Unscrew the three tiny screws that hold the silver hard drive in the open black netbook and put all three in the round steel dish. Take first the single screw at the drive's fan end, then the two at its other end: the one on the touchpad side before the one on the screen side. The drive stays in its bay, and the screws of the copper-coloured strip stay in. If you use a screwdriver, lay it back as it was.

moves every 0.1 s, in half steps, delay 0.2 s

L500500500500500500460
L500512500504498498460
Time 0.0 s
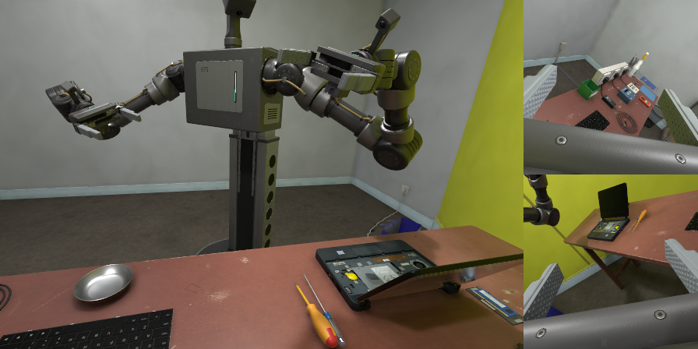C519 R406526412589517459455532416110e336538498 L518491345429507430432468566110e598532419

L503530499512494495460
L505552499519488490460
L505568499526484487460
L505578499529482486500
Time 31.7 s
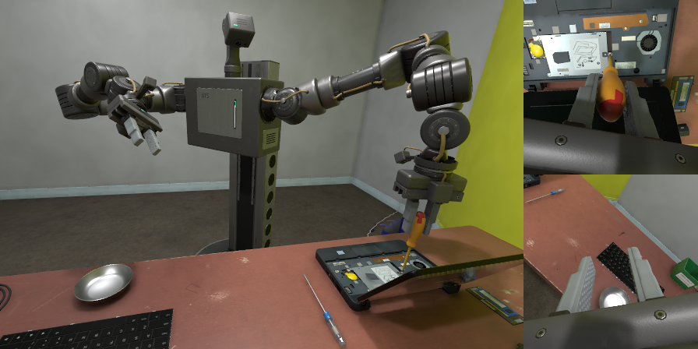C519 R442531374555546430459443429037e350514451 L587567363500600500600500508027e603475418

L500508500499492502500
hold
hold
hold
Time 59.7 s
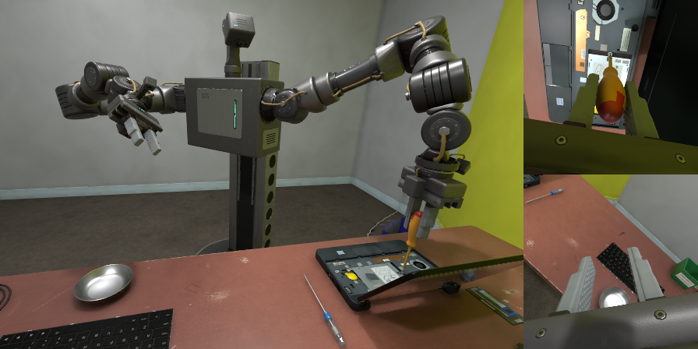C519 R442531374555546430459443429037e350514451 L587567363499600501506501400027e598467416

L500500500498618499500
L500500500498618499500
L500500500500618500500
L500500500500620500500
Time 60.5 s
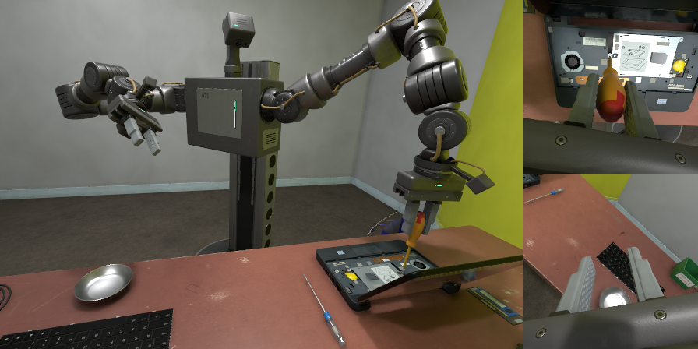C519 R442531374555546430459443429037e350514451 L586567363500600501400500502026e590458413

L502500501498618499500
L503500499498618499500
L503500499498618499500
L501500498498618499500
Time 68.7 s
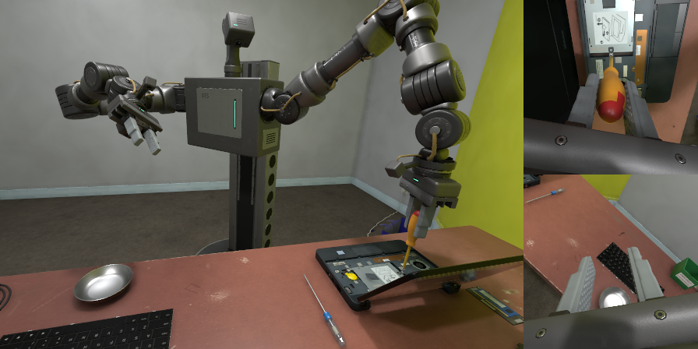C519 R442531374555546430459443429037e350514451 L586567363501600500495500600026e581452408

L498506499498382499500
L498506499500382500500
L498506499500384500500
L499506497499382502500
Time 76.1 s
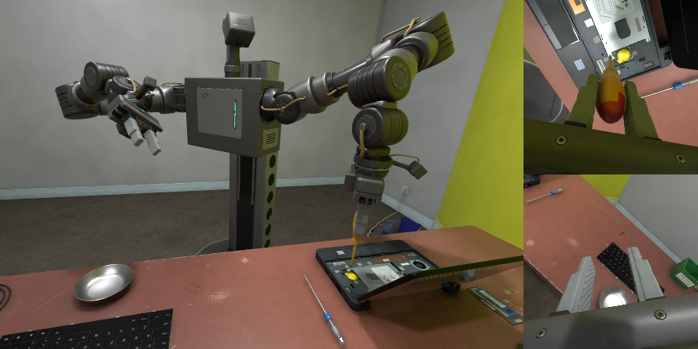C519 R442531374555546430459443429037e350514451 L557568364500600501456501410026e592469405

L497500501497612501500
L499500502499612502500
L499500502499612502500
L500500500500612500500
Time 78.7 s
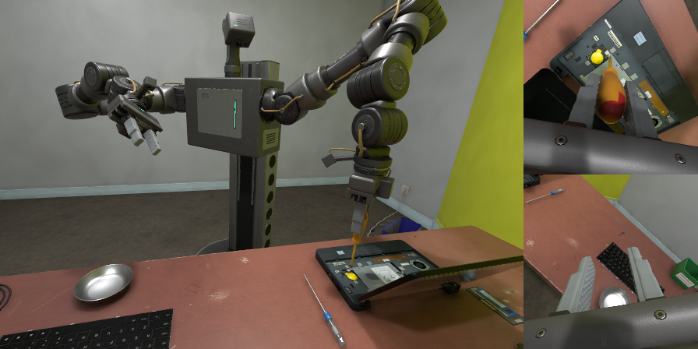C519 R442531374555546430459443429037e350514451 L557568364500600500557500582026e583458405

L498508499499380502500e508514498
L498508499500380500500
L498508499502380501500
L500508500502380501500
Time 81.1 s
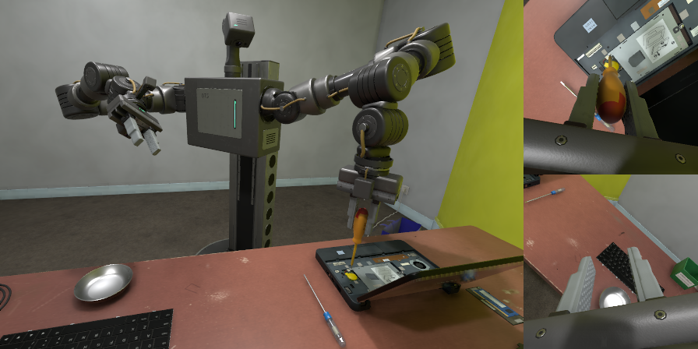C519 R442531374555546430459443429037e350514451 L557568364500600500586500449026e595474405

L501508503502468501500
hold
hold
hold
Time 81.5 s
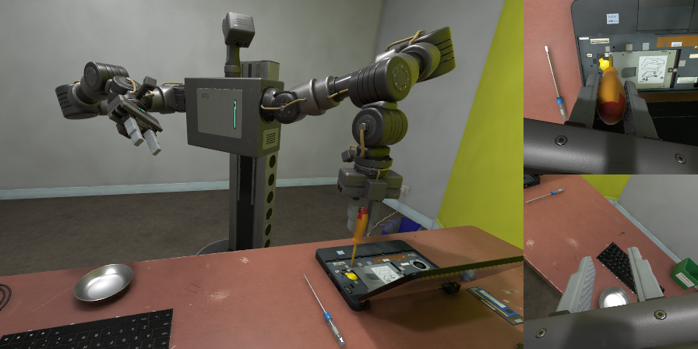C519 R442531374555546430459443429037e350514451 L557568364500600499600500500025e596476406

L500504500
L500500500502506501500
L500500500502544501500
L500500500500588500500
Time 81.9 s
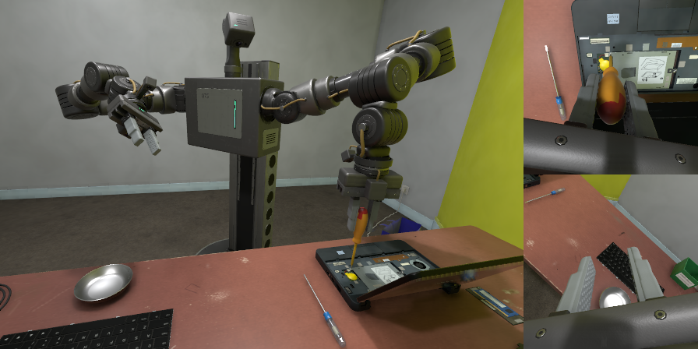C519 R442531374555546430459443429037e350514451 L557568364500600499600500500025e596476406

L500500500500612500500
L500500500500618500500
L500500500500618500500
L498500499498620499500
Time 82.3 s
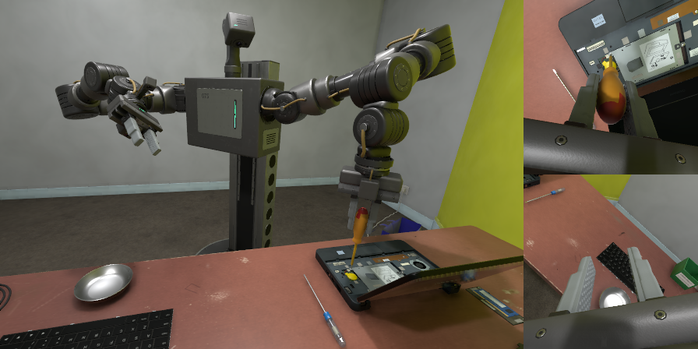C519 R442531374555546430459443429037e350514451 L557568364500600500588500452025e595474406

L498500499498618499500
L499500497498618499500
L499500497500618500500
L499500497498620499500e488482498
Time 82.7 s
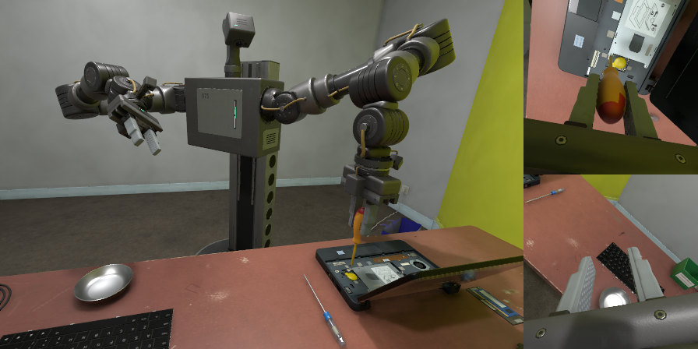C519 R442531374555546430459443429037e350514451 L557568364500600500525500403025e594472406

L498500499497620501500
L498500499497618501500
L497500501499618502500
L499500502500620500500
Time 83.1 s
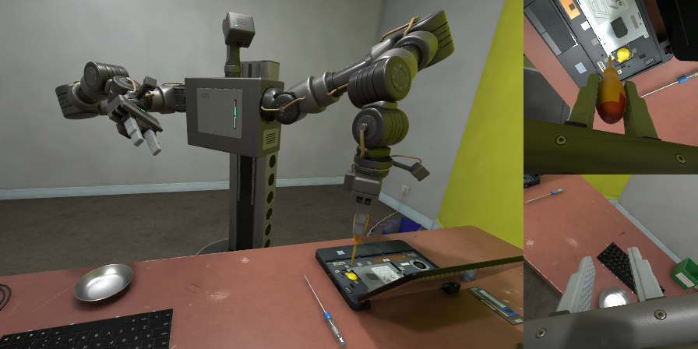C519 R442531374555546430459443429037e350514451 L557568364500600501446501416025e591468405

L499500502500618500500
L499500502499618502500e488482500
L499500502499620502500
L499500502500620500500
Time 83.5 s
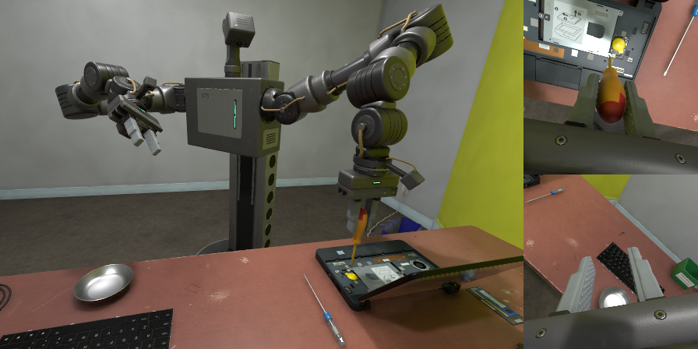C519 R442531374555546430459443429037e350514451 L557568364500600501402501482025e590466405

L500500500500618500500
L500500500500618500500
L502500501500618500500
L502500501500618500500
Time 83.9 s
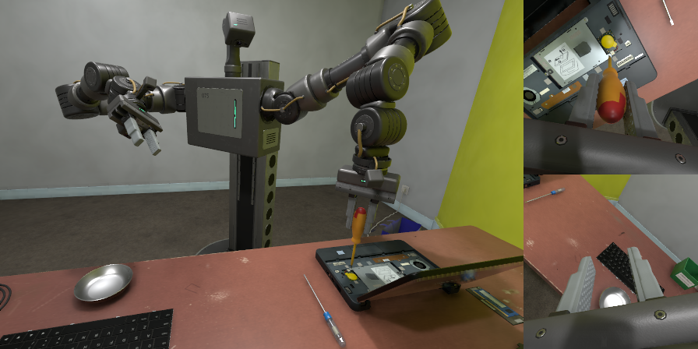C519 R442531374555546430459443429037e350514451 L557568364500600500420500560025e587462405

L502500501500618500500
L500500500500618500500
L503500499499618502500
L503500499499612502500
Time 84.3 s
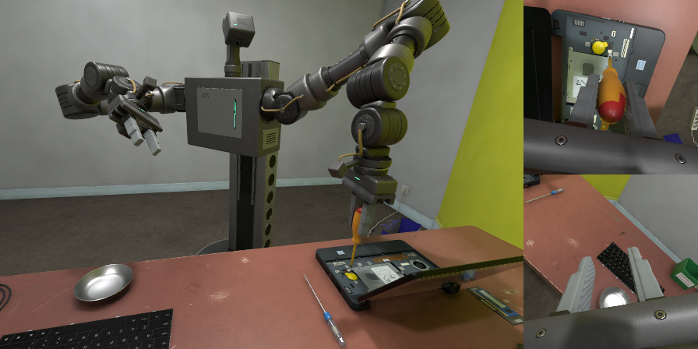C519 R442531374555546430459443429037e350514451 L557568364500600501490500599025e585460405

L501504498498574499500
L498506499498524499500
L498508499500460500500
L500506500499412502500e506510501
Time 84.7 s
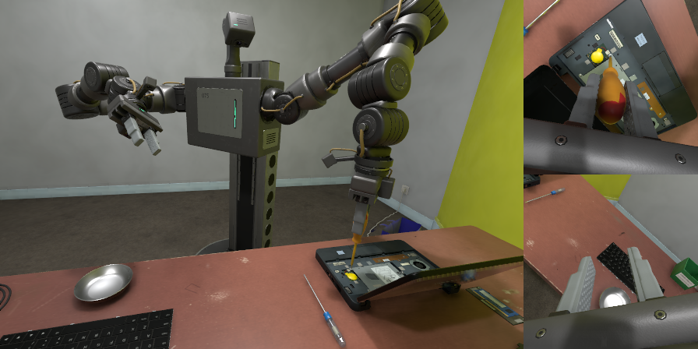C519 R442531374555546430459443429037e350514451 L557568364500600500557500582025e584458405

L500506500499386502500
L498506499500380500500
L498506499500378500500
L498506499499378502500
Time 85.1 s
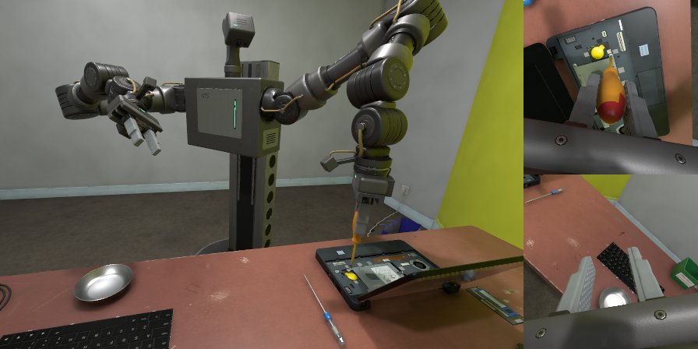C519 R442531374555546430459443429037e350514451 L557568364500600500515500599025e584459405

L500506500499378502500
L500506500500380500500
L500506500502378501500
L498506499502378501500
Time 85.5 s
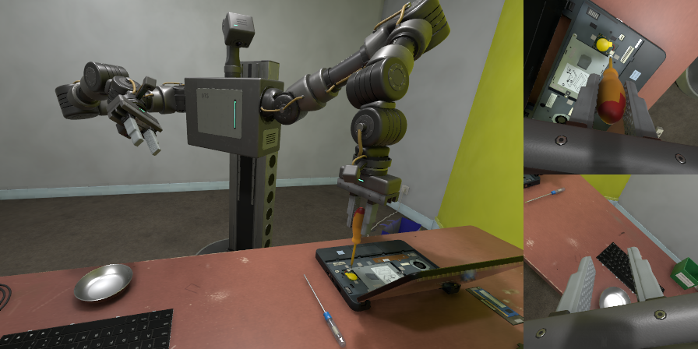C519 R442531374555546430459443429037e350514451 L557568364500600500438500578025e587462405

L500506500500378500500
L499506502500380500500
L499506502499380502500
L500506500501380503500e510516499
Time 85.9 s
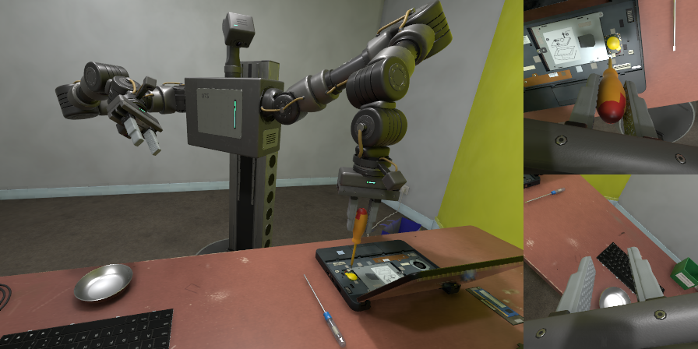C519 R442531374555546430459443429037e350514451 L557568363501600500400501507025e589465405

L500506500501380503500
L500506500501378503500
L499506502501378503500
L500506500501380503500
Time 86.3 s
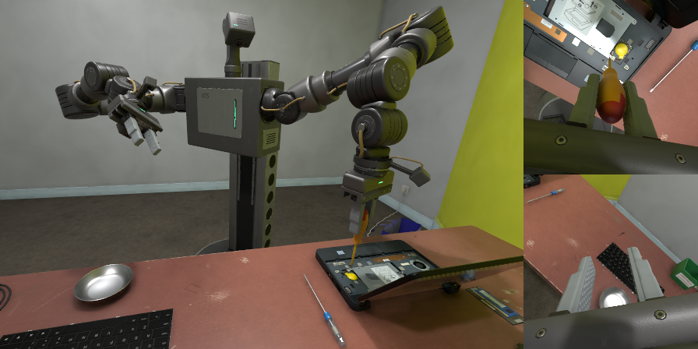C519 R442531374555546430459443429037e350514451 L557568363501600500426501432025e591467405

L498506499499380502500
L498506499499378502500
L498506499499378502500
L500506500499380502500
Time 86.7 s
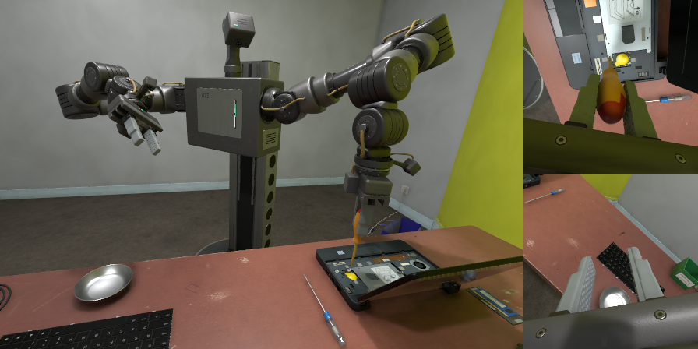C519 R442531374555546430459443429037e350514451 L557568364501600500500500400025e593471405

L500506500499380502500e510514503
L500506500499380502500
L500506500499378502500
L500506500500386500500
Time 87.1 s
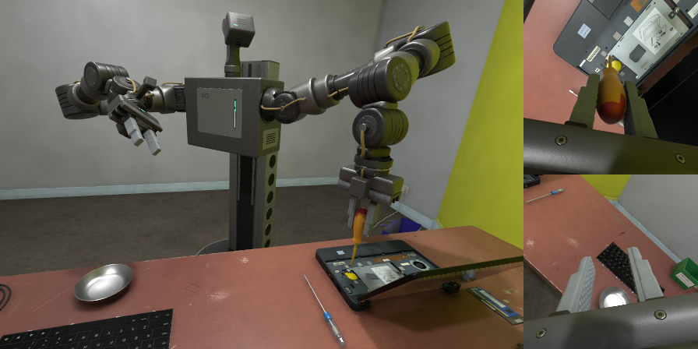C519 R442531374555546430459443429037e350514451 L557568364500600500573500432025e595473405

L500506500500424500500
hold
hold
hold
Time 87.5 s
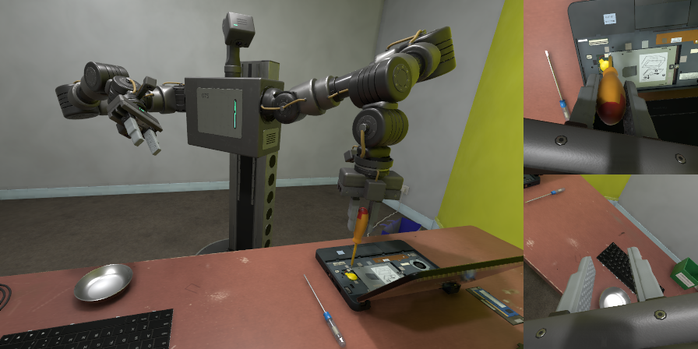C519 R442531374555546430459443429037e350514451 L557568364500600500600500496025e596476405

hold
hold
hold
hold
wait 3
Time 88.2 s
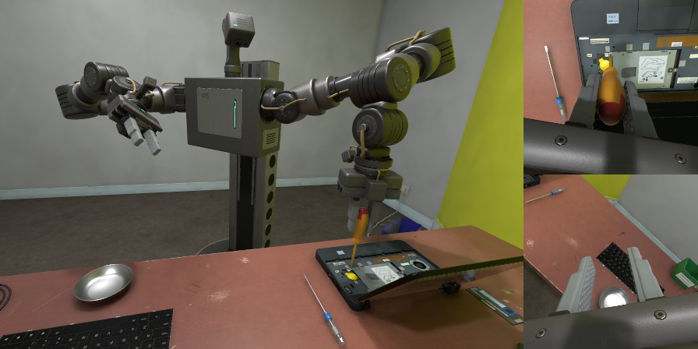C519 R442531374555546430459443429037e350514451 L557568364500600500600500499025e596476405

hold
hold
hold
hold
hold
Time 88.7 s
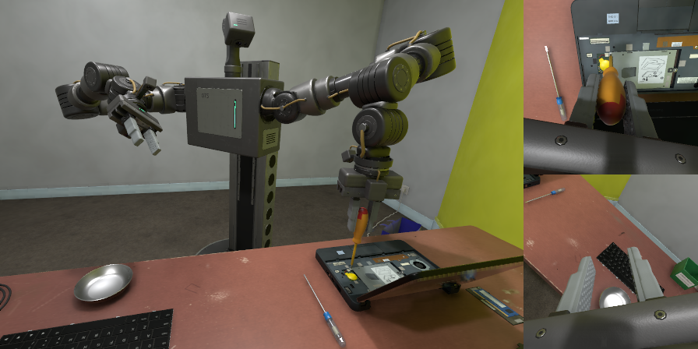C519 R442531374555546430459443429037e350514451 L557568364500600500600500499025e596476405

L500504500
L500500500502506501500
L500500500500544500500
L500500500500586500500
L500500500500612500500
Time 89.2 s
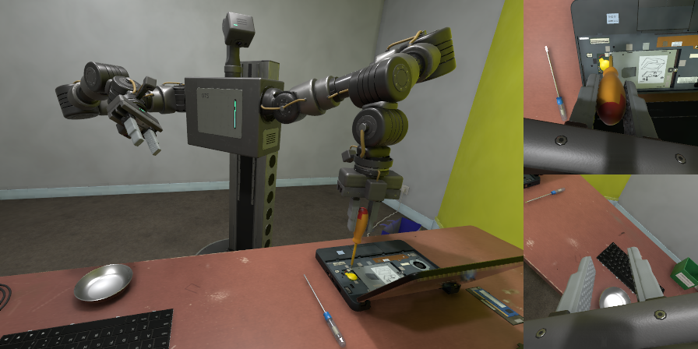C519 R442531374555546430459443429037e350514451 L557568364500600500600500498025e596476405

L500500500500618500500
L500500500500618500500
L500500500500620500500
L501500498498618499500
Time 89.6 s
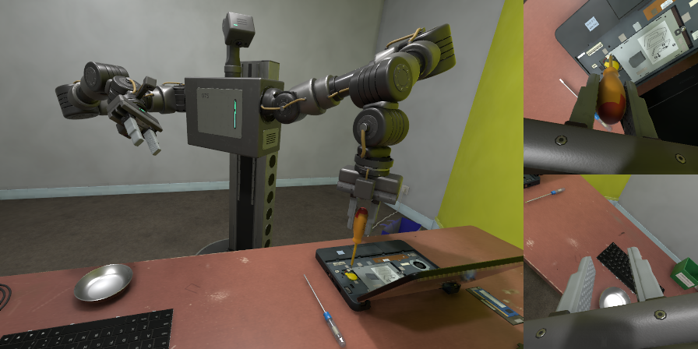C519 R442531374555546430459443429037e350514451 L557568364499600500576500435025e595474406

L499500497498618499500e486478497
L499500497498618499500
L499500497498618499500
L498500499498618499500
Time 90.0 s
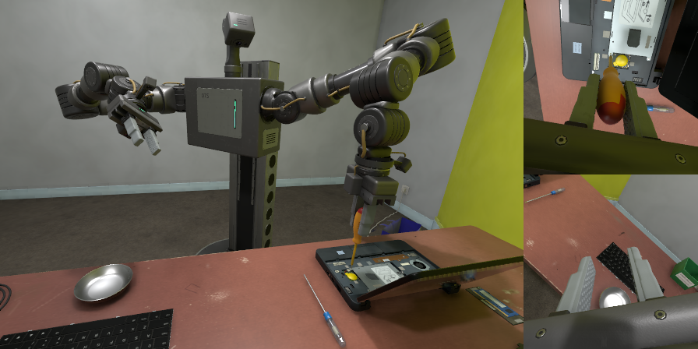C519 R442531374555546430459443429037e350514451 L557568364499600501505501400025e593471405

L498500499498620499500
L498500499497618501500
L500500500497618501500
L500500500497618501500
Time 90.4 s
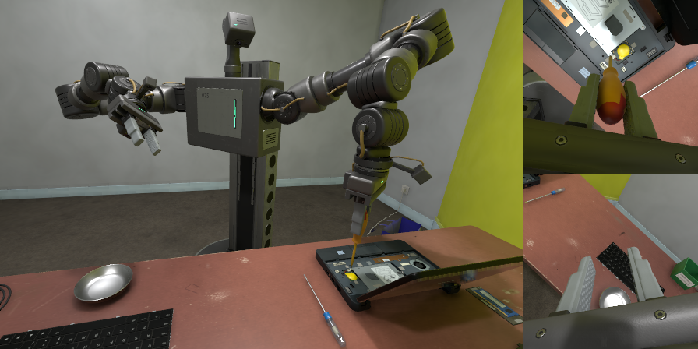C519 R442531374555546430459443429037e350514451 L557568364500600501430501428025e591467404

L500500500497618501500
L498500499499620502500
L498500499499618502500
L500500500499620502500e487482502
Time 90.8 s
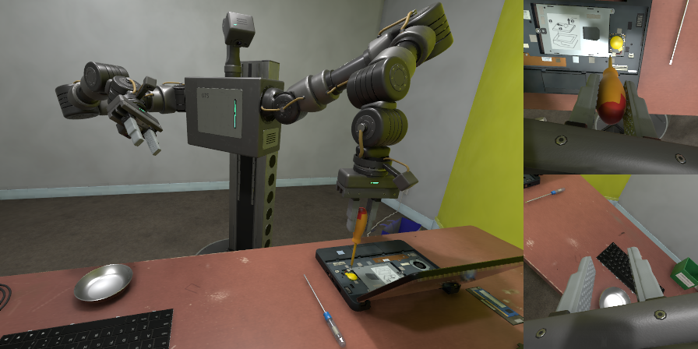C519 R442531374555546430459443429037e350514451 L557568364500600501400500502025e589465405

L499500502497618501500
L499500502497618501500
L500500500500618500500
L501500498500618500500
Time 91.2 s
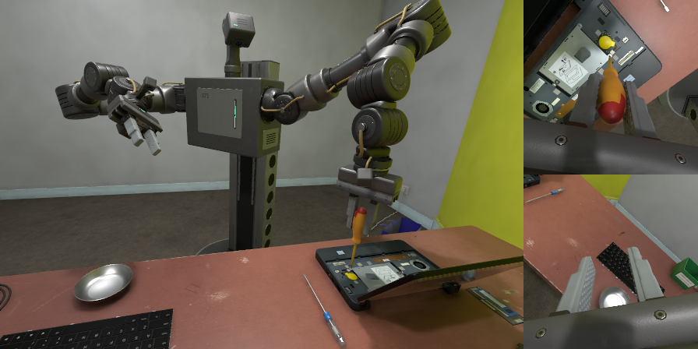C519 R442531374555546430459443429037e350514451 L557568364500600500434500575025e587462405

L501500498500618500500
L502500501499620502500
L503500499499612502500
L501504498497572501500
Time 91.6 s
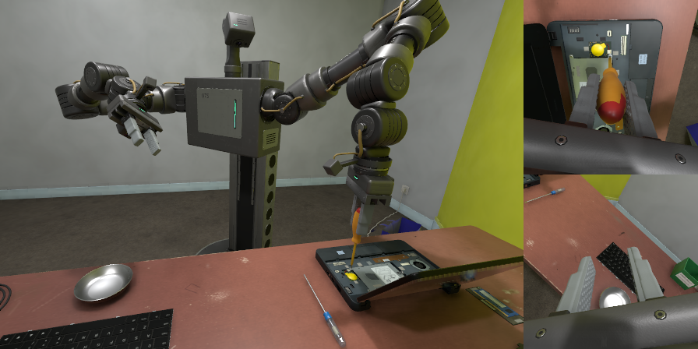C519 R442531374555546430459443429037e350514451 L557568364500600501509499600025e584459405

L500506500498524499500
L498508499498462499500
L498508499500412500500
L498508499500386500500
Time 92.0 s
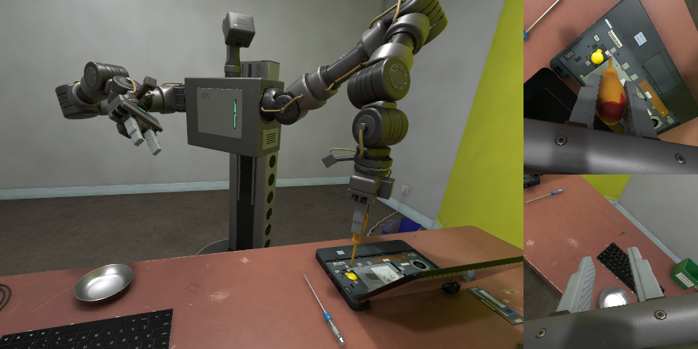C519 R442531374555546430459443429037e350514451 L557568364500600500557500582025e583458405

L500508500499380502500
L500508500499378502500e513516501
L498508499499378502500
L498506499500378500500
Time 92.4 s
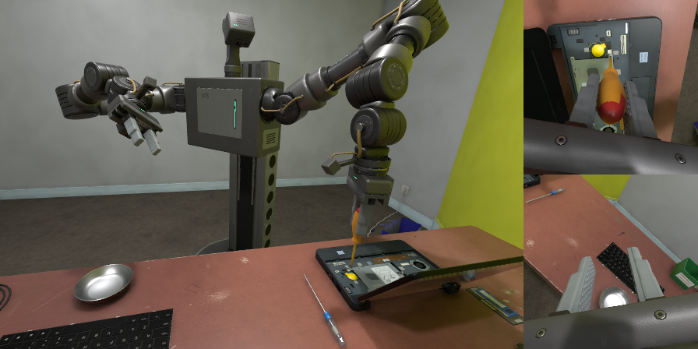C519 R442531374555546430459443429037e350514451 L557568364501600500494500600025e585460405

L498506499500378500500
L500506500499378502500
L500506500499380502500
L500506500499380502500
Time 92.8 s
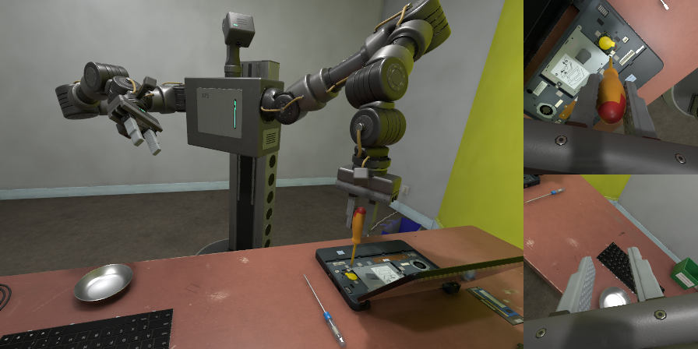C519 R442531374555546430459443429037e350514451 L557568364501600500422501563025e587462404

L499506497501378503500
L498508499501378503500
L498508499499378502500
L500506500499380502500e511516501
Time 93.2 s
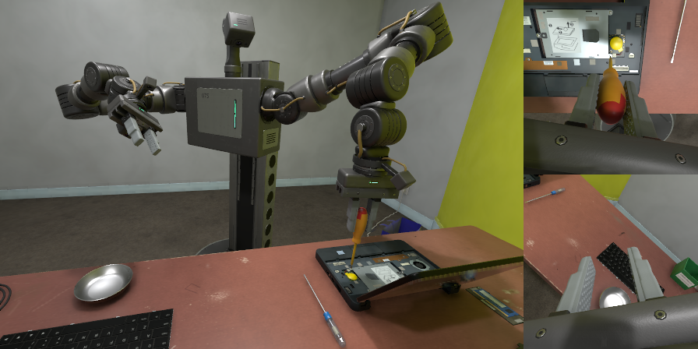C519 R442531374555546430459443429037e350514451 L557568364501600500401501487025e589466405

L500506500499380502500
L500506500499378502500
L498506499499378502500
L498506499499380502500
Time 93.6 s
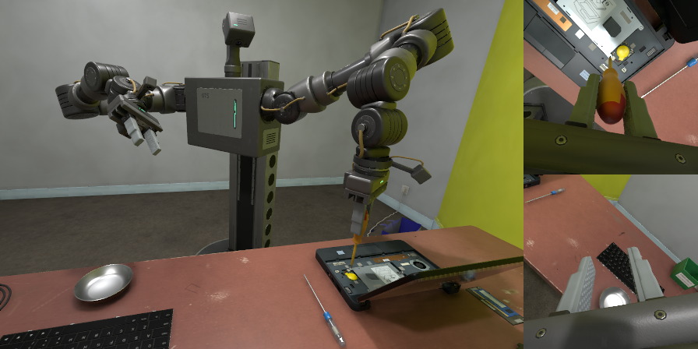C519 R442531374555546430459443429037e350514451 L557568364501600500442501418025e591468405

L501506498499380502500
L500506500499378502500
L500506500499378502500
L500506500499378502500
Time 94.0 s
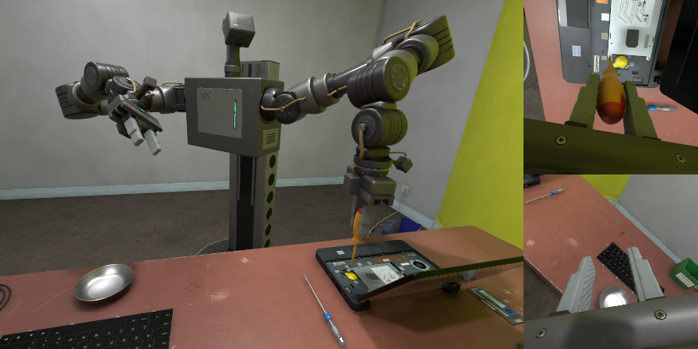C519 R442531374555546430459443429037e350514451 L557568364501600500520500402025e593471405

L500506500499380502500
L500506500499380502500e508516502
L500506500499386502500
L500506500499424502500
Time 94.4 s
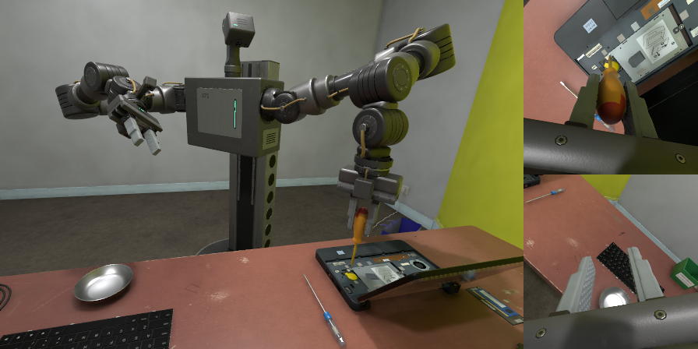C519 R442531374555546430459443429037e350514451 L557568364500600500586500449025e595475405

hold
L500506500500492500500
hold
hold
